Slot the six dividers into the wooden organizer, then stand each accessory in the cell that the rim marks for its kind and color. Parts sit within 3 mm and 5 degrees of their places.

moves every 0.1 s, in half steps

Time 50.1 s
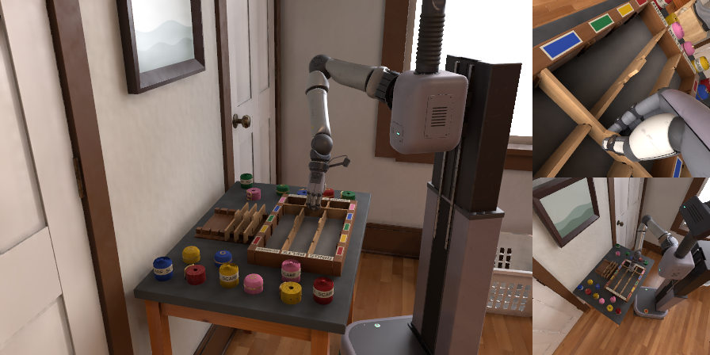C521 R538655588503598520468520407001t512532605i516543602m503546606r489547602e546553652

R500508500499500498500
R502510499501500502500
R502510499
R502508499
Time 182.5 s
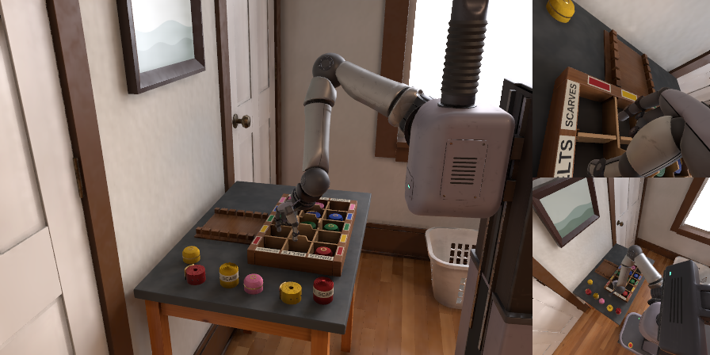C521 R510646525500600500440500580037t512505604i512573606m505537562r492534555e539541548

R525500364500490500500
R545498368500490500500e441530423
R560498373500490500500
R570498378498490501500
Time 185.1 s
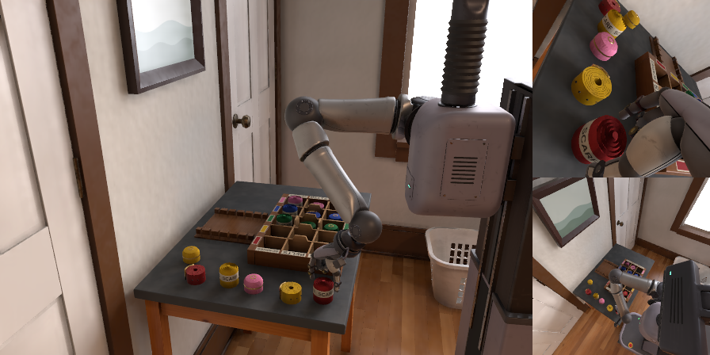C521 R530656483500600500431500572041t512502604i512576606m505537562r492534555e520562512

hold
hold
hold
hold
Rt500509500i500493500
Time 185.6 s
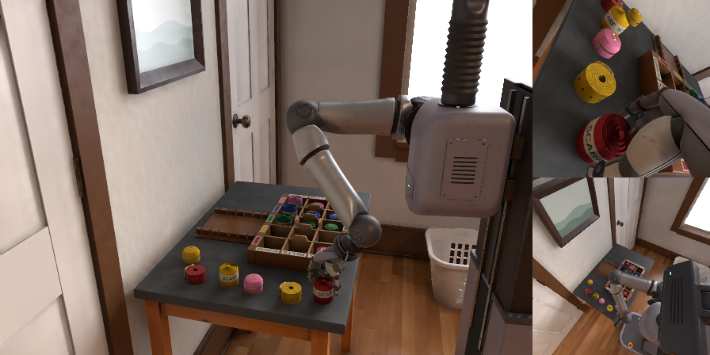C521 R530658483500600500431500572041t512503604i512576606m505537562r492534555e520563512

Rt500503500i500499500
Rt501508500i501493500m500500499r500500499
Rt500503500i500497500m500500501r500500501
Rt500503500
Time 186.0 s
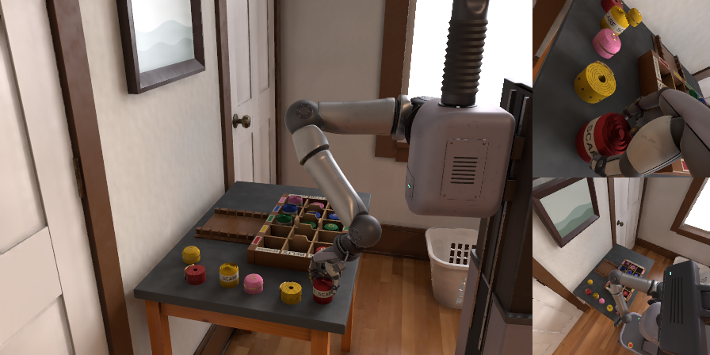C521 R530658483500600500431500572031t512510604i513570606m505537562r492534555e520563512

Rt500503500i500496500m500500501r500500501
Rt500503500
Rt501510499i501489499m500500497r500500497
Rt501516498i501484498
Rt501517497i501484497
R501488497t501519497i501482497m500500497r500500498
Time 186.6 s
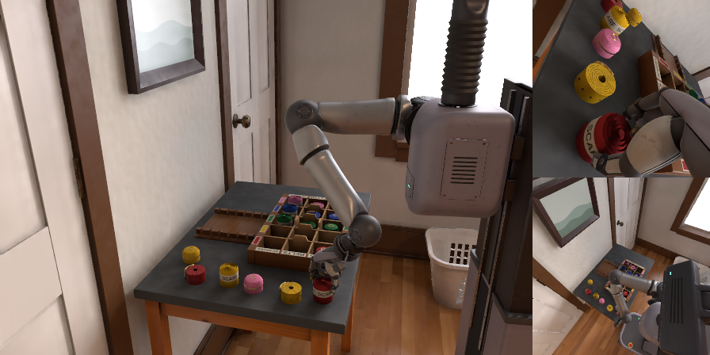C521 R530658483500600500431500572027t512512604i512567606m505537560r492534553e520563512

R501466497t501518497r500500498
R500436500t501516497i502484497m500500497r500500498e505454526
R497408503t501514498i502486498m500500497r500500498
R479402518500504500500t501512498i502488498r500500498
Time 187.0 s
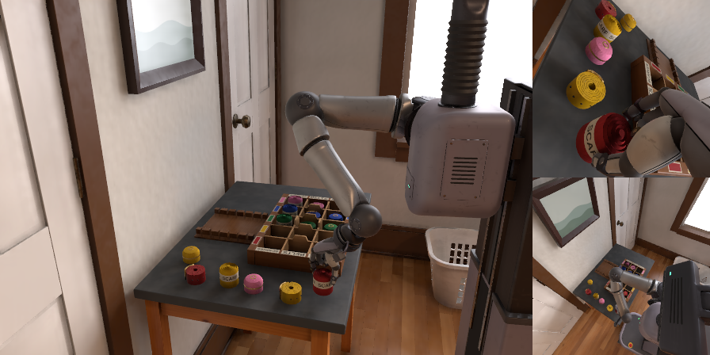C521 R530650483500600500431500572027t513512604i512567605m505537557r492534551e520557515

R449416541500508500500t500511499i501489499m500500498r500500498
R420444562500512500500i501490499m500500498r500501498
R401470579500514500500m500500498r500501498
R396488589500516500500i501489499m500501498
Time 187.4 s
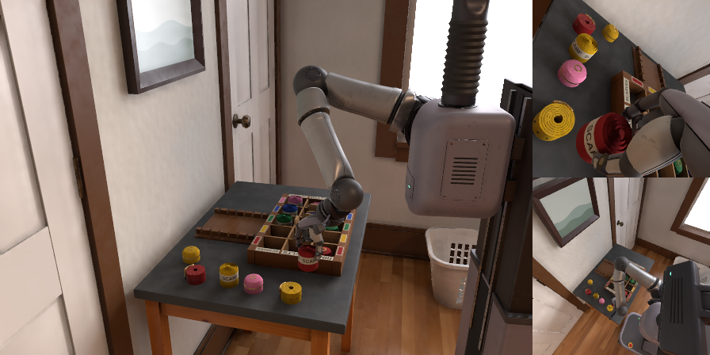C521 R519639492500600500435500576028t512512604i513567605m505537554r492535549e526545527

R396496598500516500500
R411498609500518500500t501512498i501488498r500501499
R433498623501522502500e549492580
R455500632501522502500e554498583
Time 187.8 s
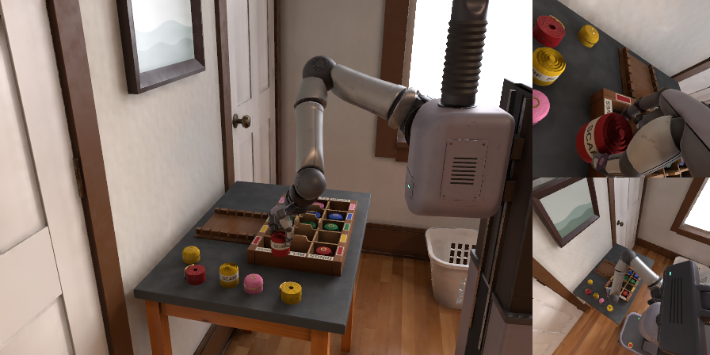C521 R504639509500600500443501582028t512512604i513567605m505538553r492536547e533541540

R473508636501522502500
R486514624500516500500t501513499
R494518597i501488499
R497516565
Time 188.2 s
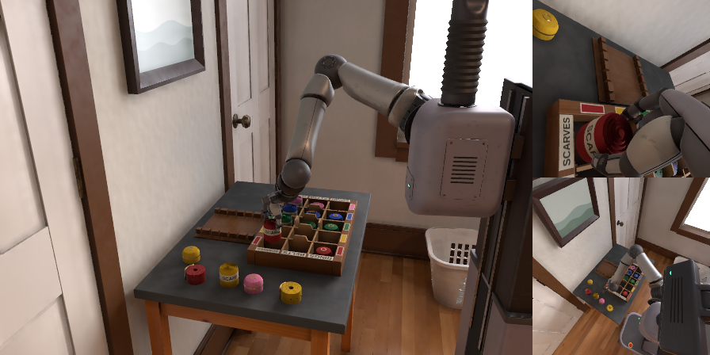C521 R500641530500600499451501587028t512512605i513567605m505538553r492536547e541542551

R499510534
hold
Rt501511498
Rt501510499i501489499
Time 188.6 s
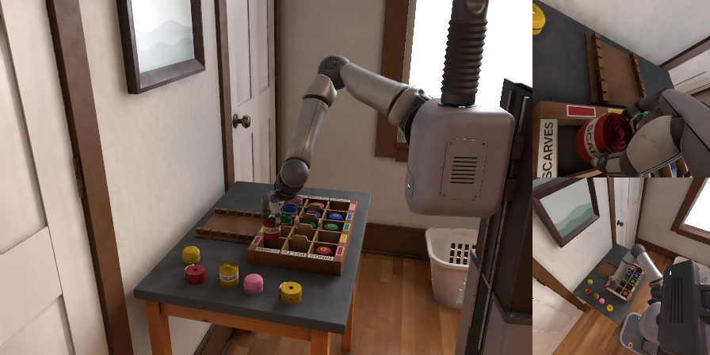C521 R500642534500600499452501588028t512512605i513567606m505538553r492536547e543543553

hold
R501502497
R501518496t500512498i501488498
R500538494
R501556496
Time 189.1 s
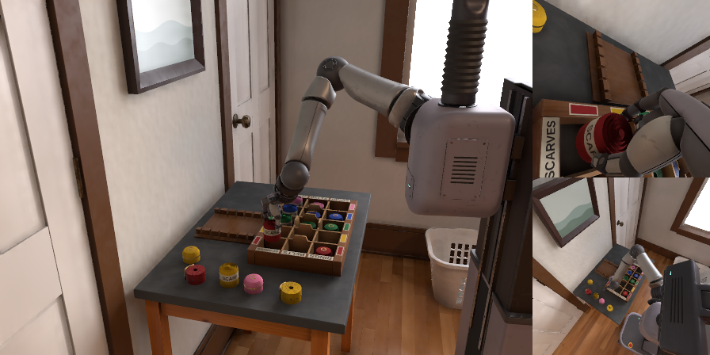C521 R500645534500600500452501588028t512512604i513567605m505538553r492536547e542544553

R499566496
R501560497
R501546497t501513498i501488498
hold
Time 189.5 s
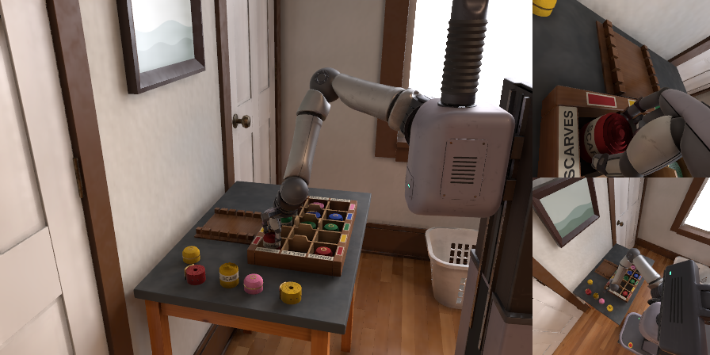C521 R500655534500600500452501588028t512512604i513567605m505538553r492536547e537551550

R501510497
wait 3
Rt501507500i501493500
R501496497t501500500i500500501
R501494497t500498500i500502500
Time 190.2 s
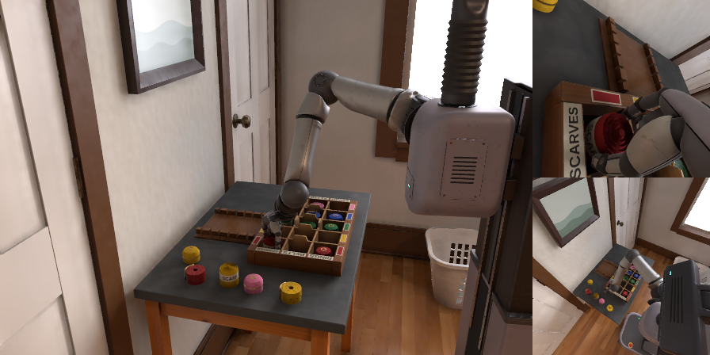C521 R500656534500600499452501588029t512511605i513568605m505538553r492536547e537552550

R502490499t500497500i500502500
R500480500t500496500i500503500
R500466500t500495500i500504500m500499502r500499502e513480508
R501442497m500499506r500499504e524466515
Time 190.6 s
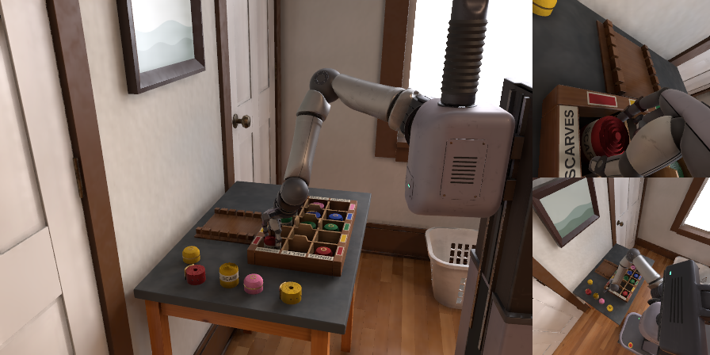C521 R500653534500600500452500588035t512508604i512571606m505538553r492536547e538550551

R499426490500502500500t500498500m500498506r500498505
R489434455m500499506r500499505
R475454417m500500504r500499504
R463482382502500499500m500501503r500500503
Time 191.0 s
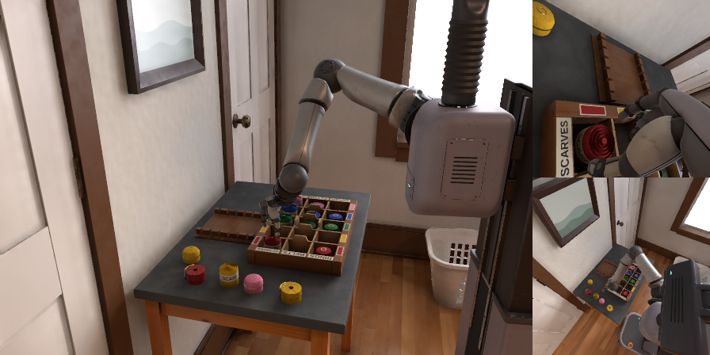C521 R498643529500600499453500588037t512505604i512573605m505536560r492534553e539544550

R457502365
R457514358r500500501
R460518361
R467514382
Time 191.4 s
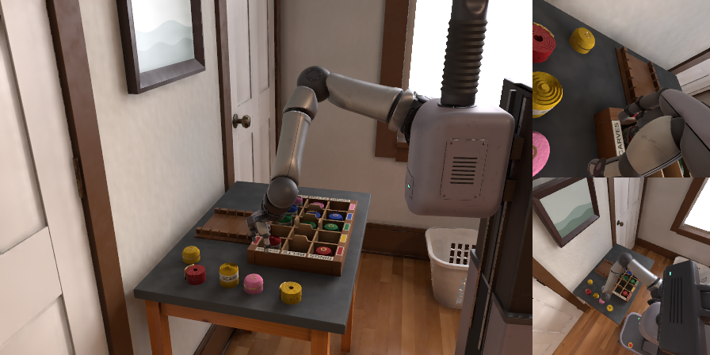C521 R491645507500600501453500588037t513505604i512573605m505537562r492534555e527548533

R477510409e469532437
R487506443
hold
hold
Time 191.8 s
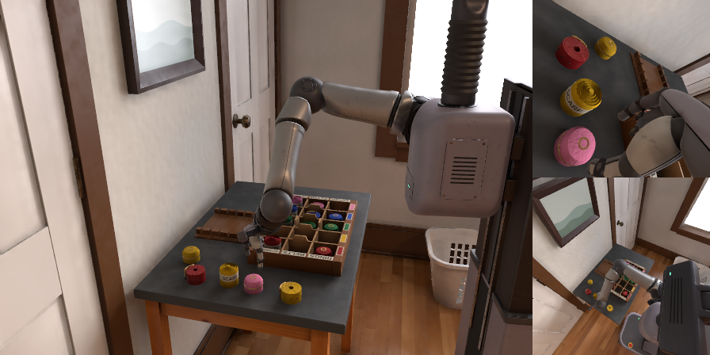C521 R488646495501600500453500588037t513505604i512573605m505537562r492534555e523552525

hold
hold
R500498500501518502500t500497500i500503500
R500498500501540502500
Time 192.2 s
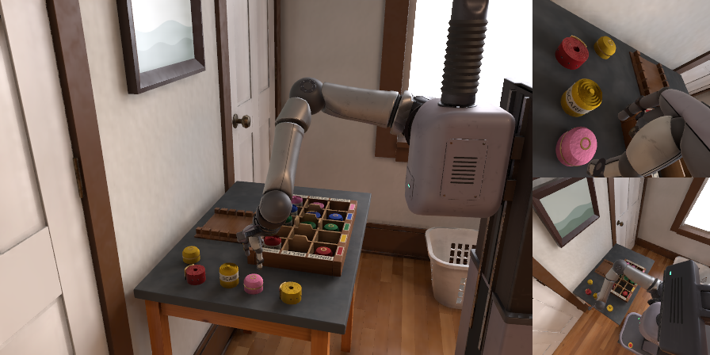C521 R488646495500600500457500590039t512504605i512575605m505537562r492534555e523552524

R499500498500562500500t500497500i500503500
R499500498500576500500
R501502497500584500500
R501500497500586500500
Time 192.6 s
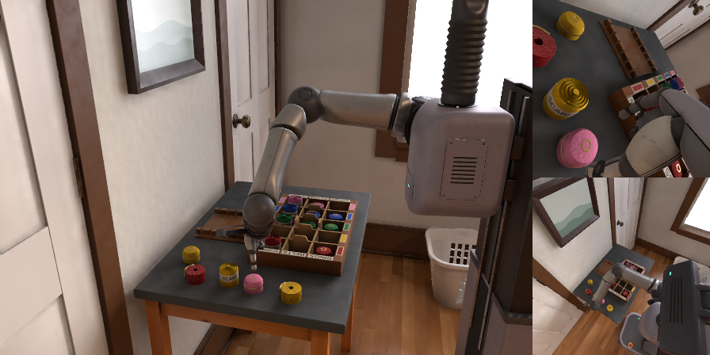C521 R488646495500600500497500600042t512502605i512576605m505537562r492534555e522557521

R501500497500586500500
R501500497500586500500
R501500497500588500500
R501500497502588499500
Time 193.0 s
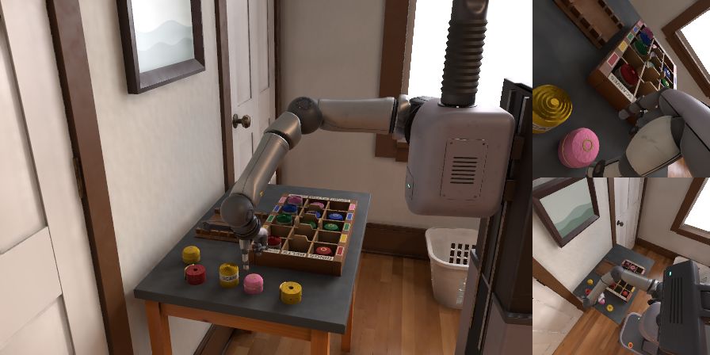C521 R488647495500600500545500589042t512502605i512577605m505537562r492534555e521562518

R501500497502588499500
R502502499500586500500
R502500499500586500500
R502500499500586500500
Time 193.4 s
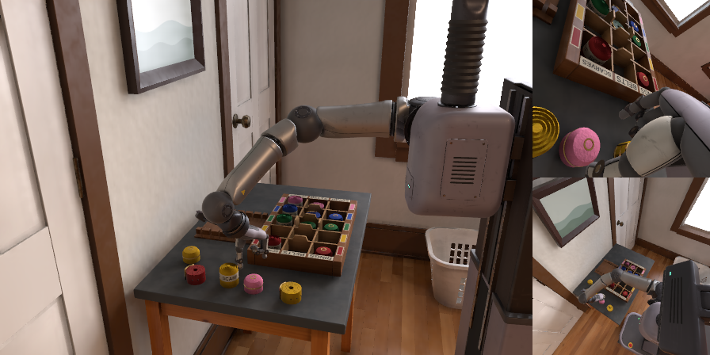C521 R488647495500600500582500557042t512502605i512577605m505537562r492534555e521568518

R502500499500588500500
R499500498500588500500
R501500497500588500500
R499500498500586500500
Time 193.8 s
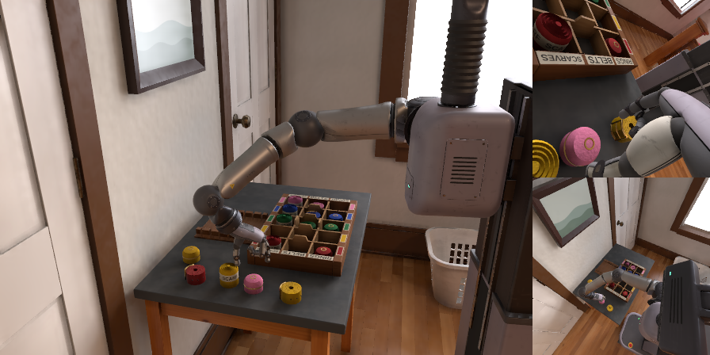C521 R487647495500600500599499511042t512502605i512577605m505537562r492534555e521571520

R502500499500586500500
R502500499500586500500
R502500499500588500500
R501500497500588500500
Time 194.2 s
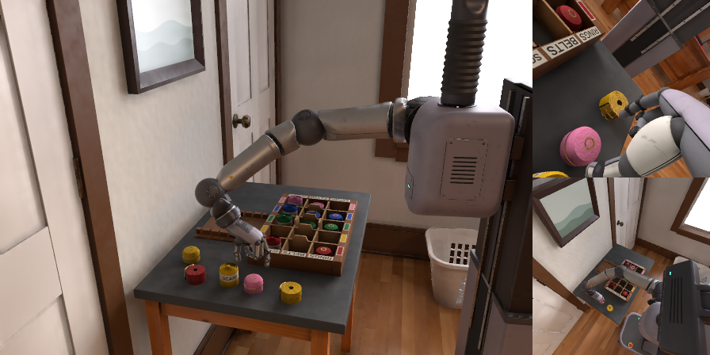C521 R488647495501600500593500462042t512502605i512577605m505537562r492534555e524573528

R501500497500588500500
R501500497500588500500
R501508497500586500500
R501522497500578500500
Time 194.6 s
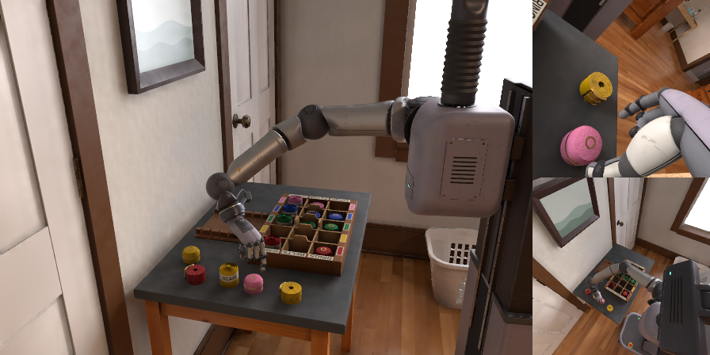C521 R487648494501600500564500423042t512502605i512577605m505537562r492534555e528572538

R501548497500556500500
R502570499500532500500
R502572499
R499560498
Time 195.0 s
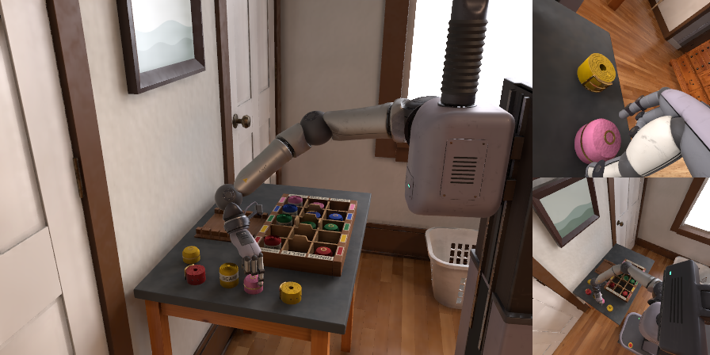C521 R487659495501600500548500412042t512502605i512577605m505537562r492534555e530577541

R499536498
hold
hold
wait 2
Rt500508500i500492500
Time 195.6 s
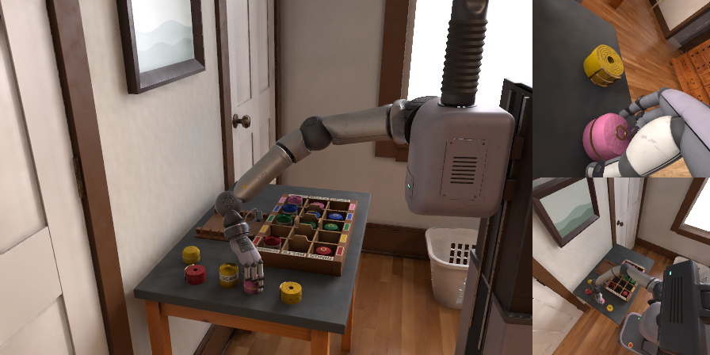C521 R487662494501600500548500412042t512502605i512577605m505537562r492534555e530580539

Rt500502500i500498500
Rt501508500i501493500m500500499r500500499
Rt500503500i500496500m500500501r500500501
hold
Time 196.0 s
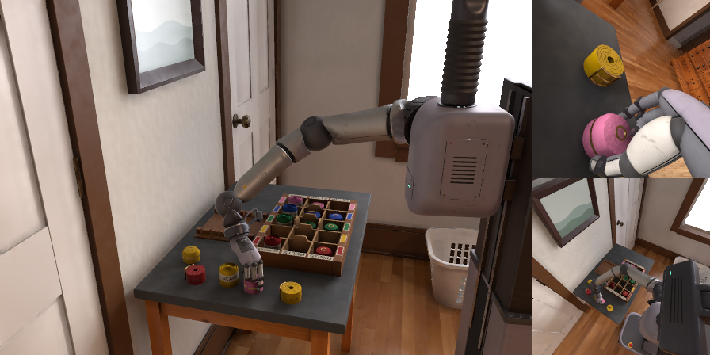C521 R487662494501600500548500412031t513509605i513569606m505537562r492534555e530580539

Rt500503500i500496500r500500501
Rt500503500
Rt500504500i500495500m500500499r500500499
Rt501510499i501489499m500500497r500500498
Rt501517498i501483497r500500497
R501488497m500500497
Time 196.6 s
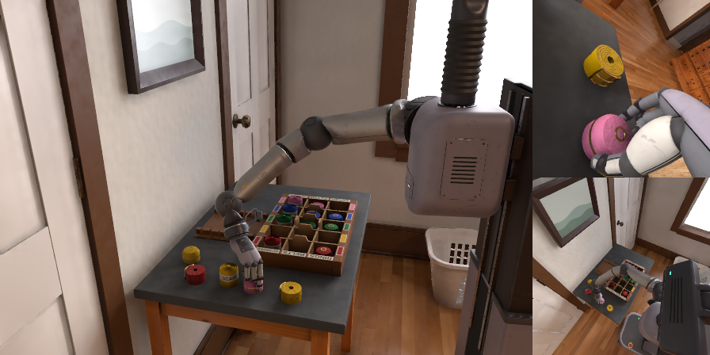C521 R487662494501600500548500412028t513511605i512566605m505537560r492534554e530580539

R501468497t501519497i502482497m500500497r500500498
R502438499t501517497i502484497r500500498
R505408502500502500500t501514498i502487498m500500497r500500498
R516400522500510500500t501512498i501489498r500500498
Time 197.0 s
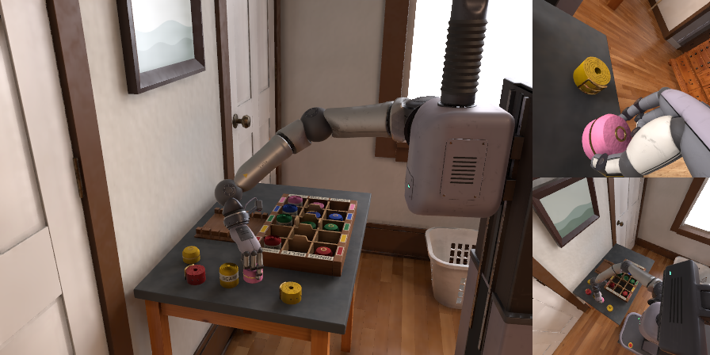C521 R487652495500600500547500412028t513511605i513566605m505537557r492534551e531575542

R537414551500524500500t501510499i501490499m500500497r500500498
R558442581500540500500i501491499r500500498
R573468601500550500500i501490499m500500498r500501498
R581486611500554500500t501511499i501489499m500501498r500501498
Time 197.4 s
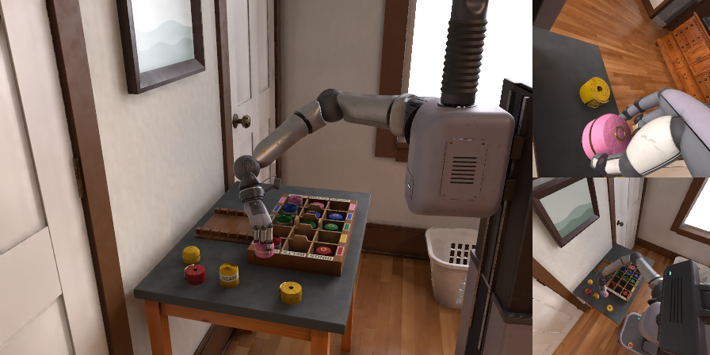C521 R496643508500600500527500404028t513511604i513566605m505537554r492534549e542565557

R584494613497556499500t501512498i501488498
R584498613499558498500r500501499
R582498613499558498500r500501499
R583498615500558500500t500512499
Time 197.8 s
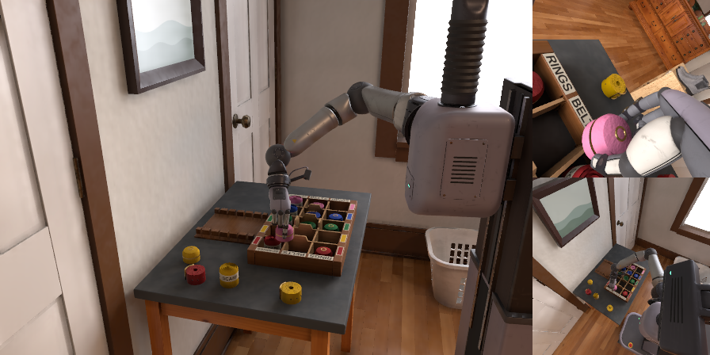C521 R510643527500600500495500400028t513511604i513566605m505538553r492536547e565563571

R583498615500556500500
R583500615500556500500
R583500615500556500500
R583500615500558500500
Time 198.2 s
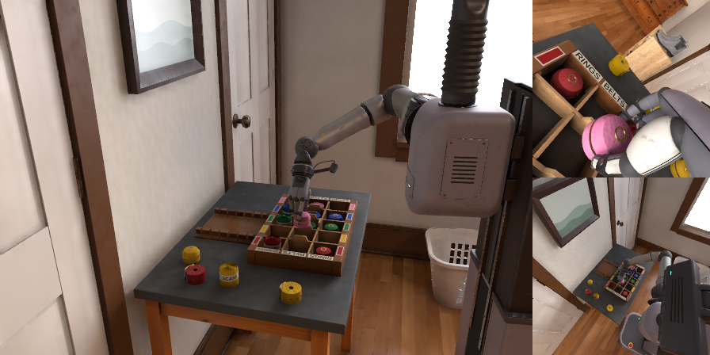C521 R523643546500600499464499407029t512511604i513566605m505538553r492536547e592567575

R583500615500558500500
R583500617501558497500
R583500617501558497500e610516464
R581498618501558497500
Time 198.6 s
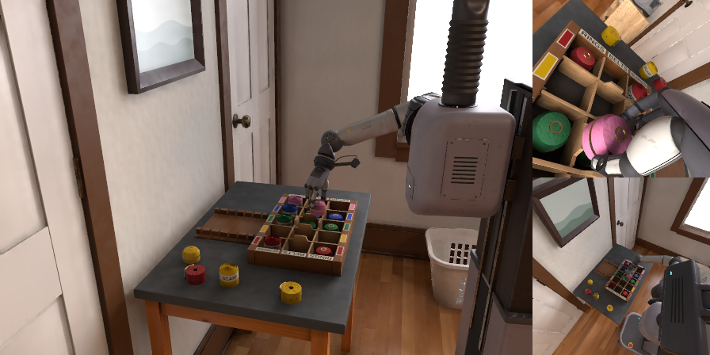C521 R536643566500600499435499424029t512511604i513566605m505538553r492536547e614571571

R581498618502558499500
R581500616500554500500
R580508614500548500500
R571516600500536500500
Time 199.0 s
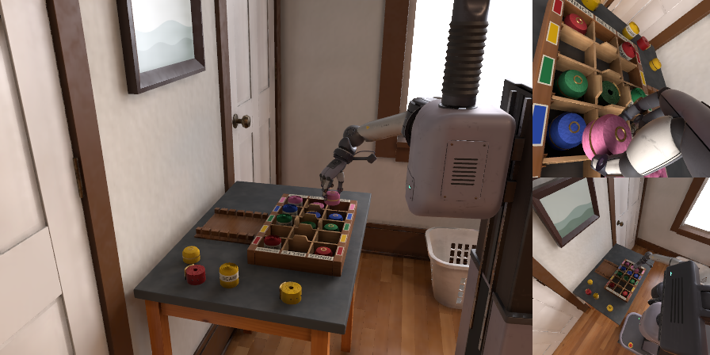C521 R550643585500600499416499446029t512511604i513566605m505538553r492536547e626573565

R555520578
R535518551502510499500t502512499
R517510526
hold
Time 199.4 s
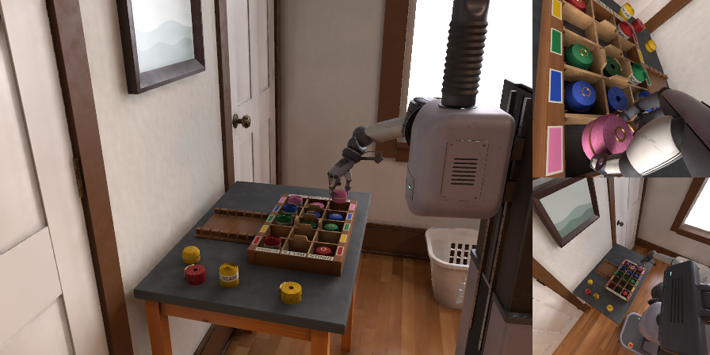C521 R556646593500600499412499452029t513511605i513566605m505538553r492536547e627575564

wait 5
R497498499
hold
hold
R496518499
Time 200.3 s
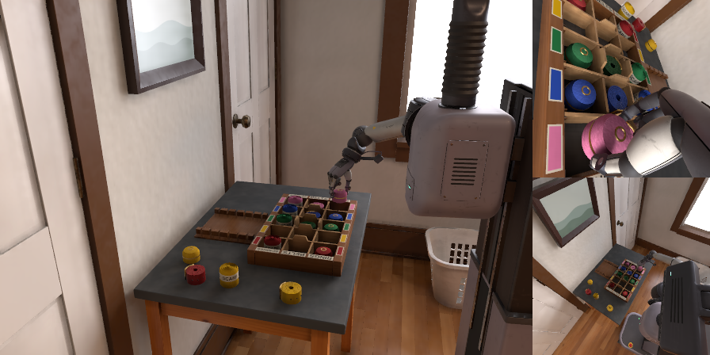C521 R556646594500600500412500452029t513511605i513566605m505538553r492536547e627575564

R495538498
R496560499
R497568499
R497560499
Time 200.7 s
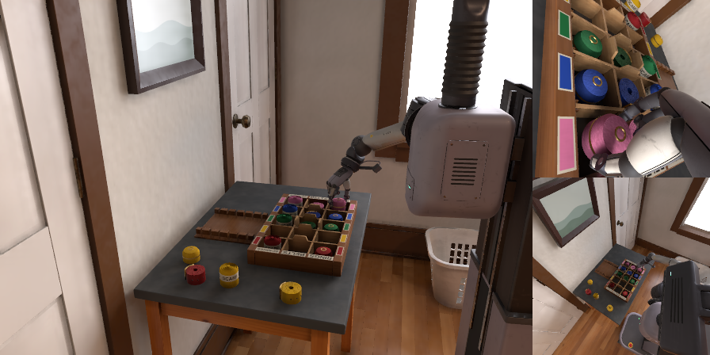C521 R555656594500600499412499452029t513511605i513566605m505538553r492536547e624577565

R499546498
R499526498
hold
hold
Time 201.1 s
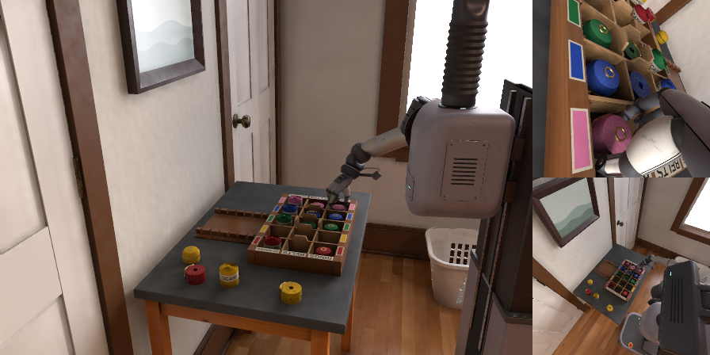C521 R555660594500600500412500452029t513511605i513566605m505538553r492536547e622579566

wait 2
Rt500506500i500494500
R499496498t500499500i500499500
R499494498t500498500i500501500
R499490498t500497500i500503500
R499480498t500497500i500504500
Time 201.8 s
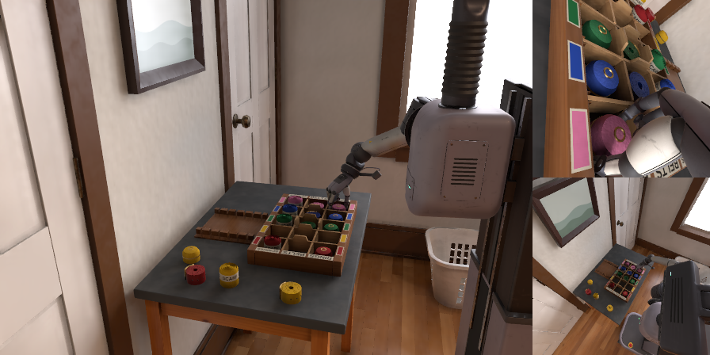C521 R555660594500600500412500452032t513508605i513568605m505538553r492536547e622578566

R499466498t500496500i500505500m500499502r500499502
R499444498t500498500i500504500m500499505r500499504
R497426492m500498506r500499504
R482432462500496500500m500499506r500499505
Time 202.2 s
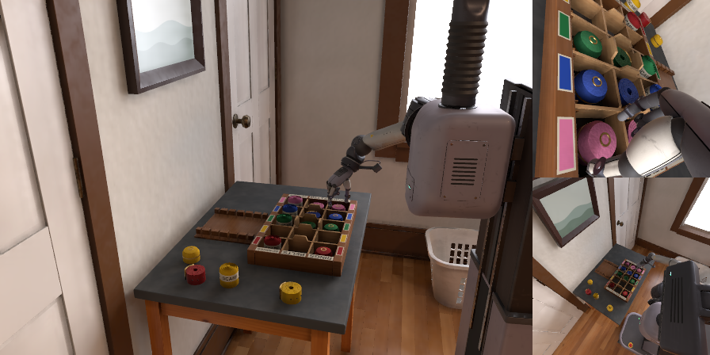C521 R555652594500600500412500452037t513505605i513573605m505537557r492535550e625576565

R469450424500488500500m500500505r500499504
R456472392500478500500r500499504
R449486378500468500500r500500502
R446496370500462500500
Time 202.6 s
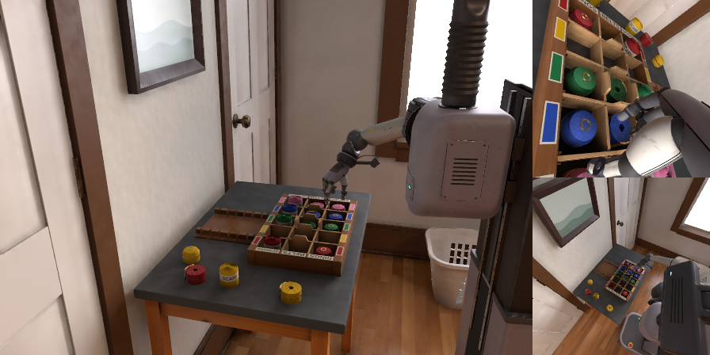C521 R549646579500600500417500443037t513505605i513573605m505537562r492533555e627573564

R446498369500458500500
R447500366500458500500
R447498366498456501500
R447498366498456501500
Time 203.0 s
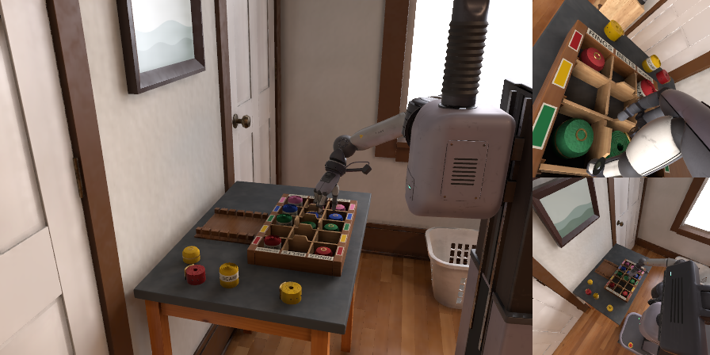C521 R540646558500600500433500426037t513505605i513573605m505537562r492534555e620572568

R448498368500456500500
R446500369500458500500
R448500368500458500500
R447500366500458500500
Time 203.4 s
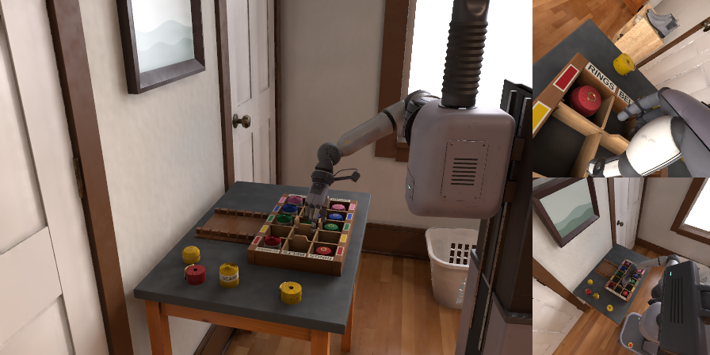C521 R532646537500600500453500412037t513505605i513573605m505537562r492534555e604570574

R447498366500458500500
R447498366500458500500
R447498366500458500500
R448500368498458501500
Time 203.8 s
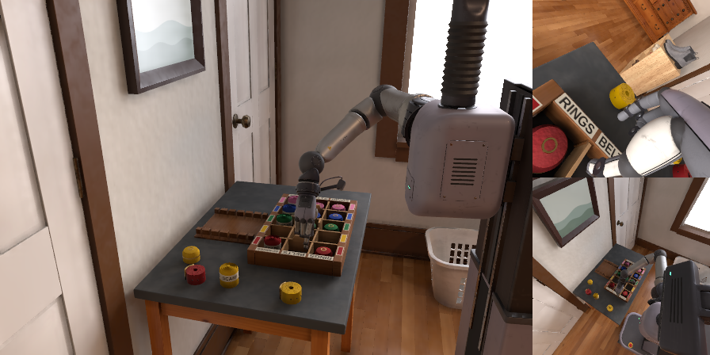C521 R523646515500600500476501403037t513505605i513573605m505537562r492534555e579566575

R448500368498456501500
R450500369498458501500
R451498373500460500500
R461498393500468500500
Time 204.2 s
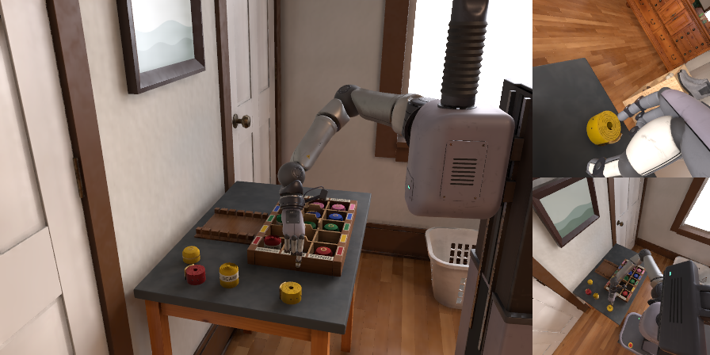C521 R514646495500600500499500400037t513505605i513573605m505537562r492534555e553564565

R472498419500476500500e428514447
R484498453498486501500
hold
hold
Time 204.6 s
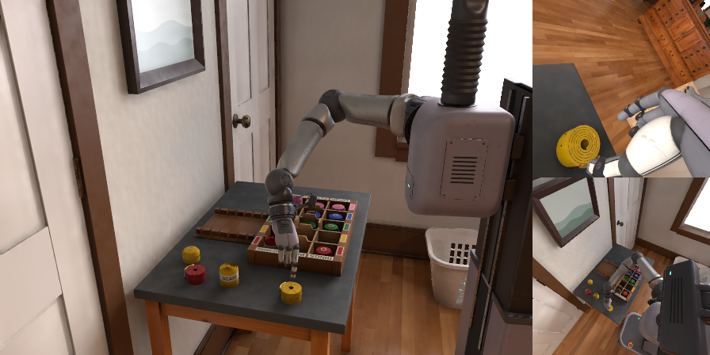C521 R510646485501600500510500401037t513505605i513573605m505537562r492534555e544566559

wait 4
R502500499
hold
hold
R503518497t500496500i500505500
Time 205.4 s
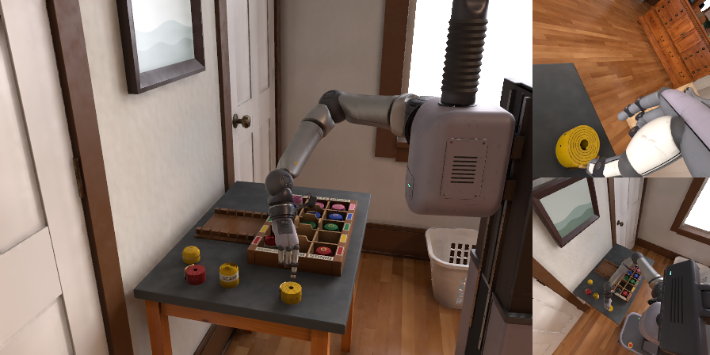C521 R511646485500600499510499401037t513505605i513573605m505537562r492534555e544567559

R503538497503498501500
R503562497
R503576497
R504572499
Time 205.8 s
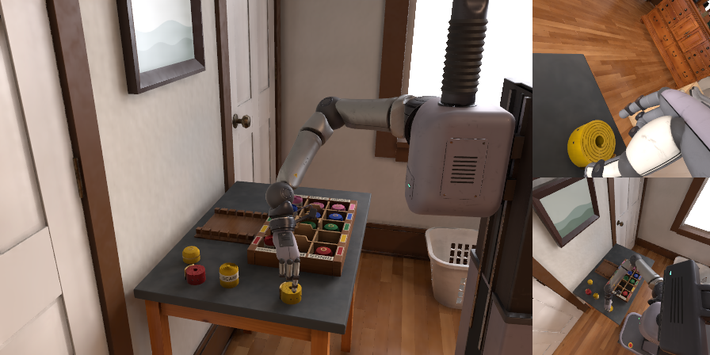C521 R511656484500600500511500401043t513502605i513578605m505537562r492534555e542571557

R502556499
R502534499
hold
hold
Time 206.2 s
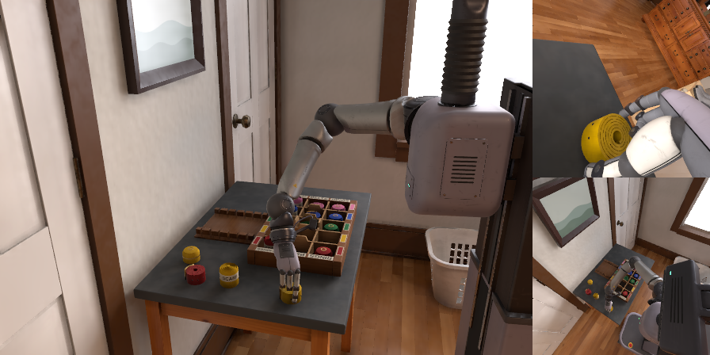C521 R511662484500600500511500401043t513501605i513578605m505537562r492534555e542575555

hold
R499498498
hold
Rt499507500i500492500
Rt499502500i500498500
Rt500507500i500493500m500500499r500500499
